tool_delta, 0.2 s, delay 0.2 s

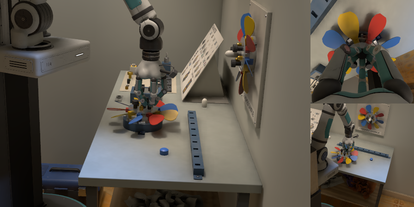R -3 517 1610, 0 100 0, -100 0 5, 17, tips 0 -17 146, 16 -5 146, 10 13 146, -9 14 146, -16 -6 146. Camera 614, 1 31 95, 100 -3 0

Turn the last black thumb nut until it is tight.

R499500499500500495498t500499500i501500500m500501500r500501500l499500500
